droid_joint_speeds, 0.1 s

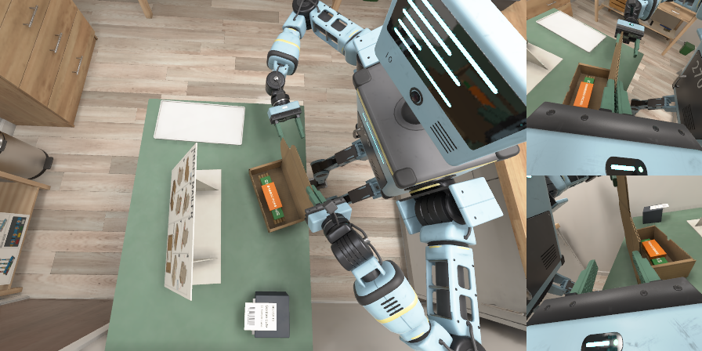R joints 91 72 -86 129 -22 35 -94, 350 -116 989, -7 98 -18, 100 7 1, 63. L joints 130 67 -94 134 -54 40 -31, 375 103 1092, 6 -84 -54, -100 -7 -1, 3. Torso joints 415. Base. Camera 586 209 1770, -12 -26 -96, -97 25 5

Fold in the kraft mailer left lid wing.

[0.00, -0.01, 0.00, -0.01, -0.01, -0.01, 0.01, 0.46, -0.01, 0.01, 0.00, -0.01, 0.01, 0.01, -0.02, 1.00, 0.000, 0.000, 0.000, 0.00]
